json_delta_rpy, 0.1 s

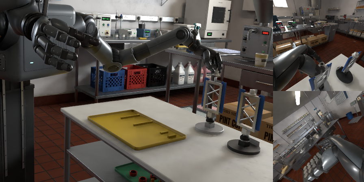R 511 -280 447, 91 32 -27, 32 -95 -4, 96, tips 17 -13 122, 29 106 123, 6 107 125, -18 107 121. L 494 646 277, 47 -35 -81, -62 -78 -3, 2, tips 24 -32 124, 25 -63 126, 6 -36 73, -12 -33 68. Base. Camera 940 -792 528, -49 84 -25, 85 52 7

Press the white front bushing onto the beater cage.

{"left": {"position": {"x": 0.6, "y": -0.3, "z": -1.8}, "rotation": {"roll": 0.4, "pitch": -0.4, "yaw": -0.4}, "grip": 0.00}}
